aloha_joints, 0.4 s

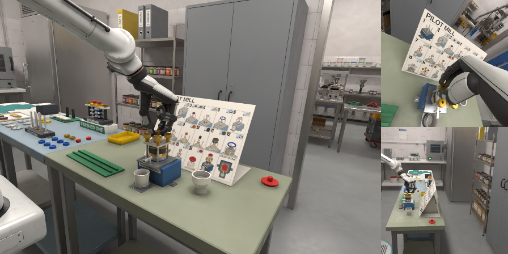R joints 16 -9 126 -8 30 -7, 544 -120 167, 0 0 -100, 96 -29 0, 13, tips 21 50 176, 34 84 177, 9 85 177, -14 57 89, -30 56 80. Torso joints 514. Base. Camera 3 -631 371, 80 55 -25, 57 -82 5
[0.285, -0.164, 2.206, -0.143, 0.526, -0.118, 0.10, 0.021, 0.050, 0.176, 0.034, 0.084, 0.177, 0.009, 0.085, 0.177, -0.014, 0.057, 0.089, -0.030, 0.056, 0.080, 0.514, 0.000, 0.000, 0.000]

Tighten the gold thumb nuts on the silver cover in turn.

[0.169, -0.155, 2.195, -0.665, 0.650, 0.632, 0.00, 0.027, 0.090, 0.157, 0.030, 0.064, 0.169, 0.007, 0.065, 0.168, -0.014, 0.058, 0.082, -0.030, 0.058, 0.075, 0.514, 0.000, 0.000, 0.000]
